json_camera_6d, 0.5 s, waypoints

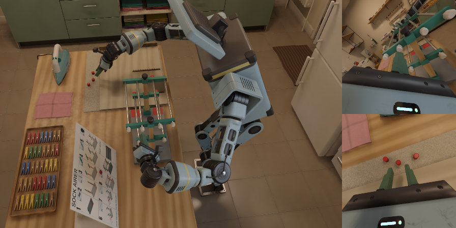R -451 -256 1952, -59 54 60, -3 -76 65, 32. L -124 100 1387, -22 -70 68, 63 44 65, 0. Base. Camera 1384, 2 -65 -76
{"right": {"position": [-0.451, -0.256, 1.952], "rotation": [-0.805, -0.367, -0.465, -0.033, -0.755, 0.654], "gripper": 0.032}, "left": {"position": [-0.124, 0.100, 1.387], "rotation": [0.748, -0.570, -0.340, 0.626, 0.437, 0.646], "gripper": 0.000}, "base": [0.000, 0.000, 0.000]}

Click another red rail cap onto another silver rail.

{"right": {"position": [-0.482, -0.223, 1.984], "rotation": [-0.807, -0.372, -0.459, -0.024, -0.756, 0.655], "gripper": 0.032}, "left": {"position": [-0.124, 0.100, 1.387], "rotation": [0.748, -0.571, -0.340, 0.627, 0.436, 0.646], "gripper": 0.000}, "base": [0.000, 0.000, 0.000]}
